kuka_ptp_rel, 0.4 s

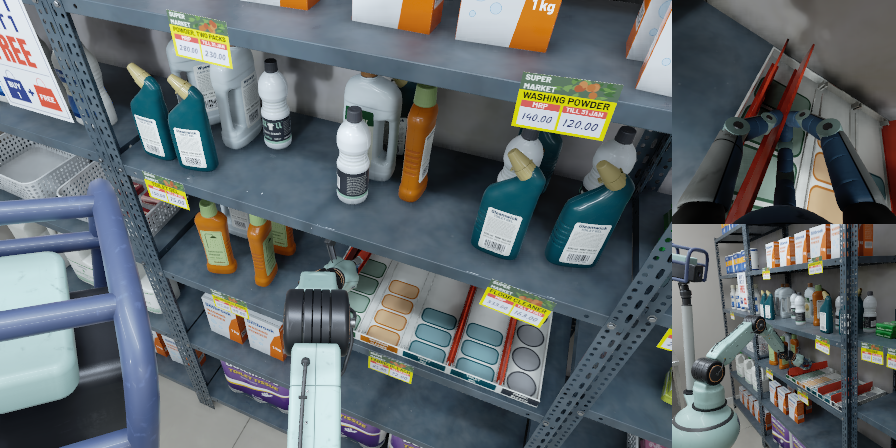R joints -25 53 81 61 -25 45, 734 250 71, 82 0 -57, 0 -100 0, 1, tips 0 -10 147, 6 5 146, -6 6 146. Torso joints 313. Base. Camera -85 -71 1071, 66 30 -69, 41 -91 0

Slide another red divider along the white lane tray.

PTP_REL {A1 2.75, A2 -2.50, A3 3.66, A4 -6.47, A5 1.02, A6 4.94}
GRIP(0.0)
